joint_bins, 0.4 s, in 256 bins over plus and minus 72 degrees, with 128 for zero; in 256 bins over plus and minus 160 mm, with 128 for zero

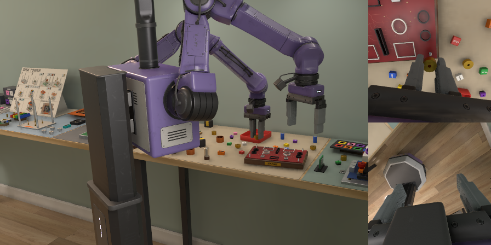R joints 170 -19 -33 126 44 -68 -27, 362 -370 244, 0 0 -100, 0 -100 0, 94. L joints 131 -13 23 85 2 -55 70, 518 27 80, -1 0 -100, -36 93 0, 24. Torso joints 721. Base. Camera -508 -1185 600, 48 83 -28, 86 -51 -5

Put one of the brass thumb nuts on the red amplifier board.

128 128 128 128 128 128 128 255 128 128 128 129 127 130 128 0 128 128 128 128
